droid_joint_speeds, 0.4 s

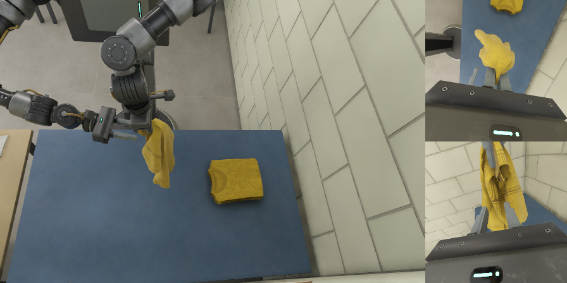R joints 72 32 -94 110 -1 0 70, 509 63 1214, 17 97 -14, 98 -17 0, 35. L joints 133 0 -131 90 -63 42 -99, 538 115 1293, 0 18 -98, 100 0 0, 6. Torso joints 918. Base. Camera 976 158 2075, -44 17 -88, 7 99 15

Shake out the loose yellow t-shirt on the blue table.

[-0.02, -0.13, 0.01, -0.09, -0.01, -0.04, -0.01, 0.68, 0.00, 0.01, 0.00, 0.00, 0.00, 0.00, -0.01, 0.94, 0.000, 0.000, 0.000, 0.000]
